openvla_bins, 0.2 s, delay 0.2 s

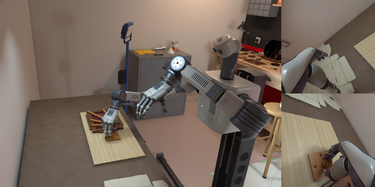R -169 228 1427, -4 92 38, -43 33 -84, 32, tips 15 23 125, 24 70 125, 6 71 125, -10 40 66, -21 39 59. L 49 77 1021, -4 92 38, 94 -9 33, 96, tips 15 12 123, 21 -106 124, 4 -106 125, -13 -107 122, -28 -104 102. Base. Camera 1651, 4 -92 -38

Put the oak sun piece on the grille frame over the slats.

128 128 128 128 128 128 71 128 133 127 128 125 128 128 125 128 128 128 128 128 128 128 128 128 128 128 128 128 255 128 128 128 128 128 128 128 128 128 128 128 128 128 128 128 128 128 128
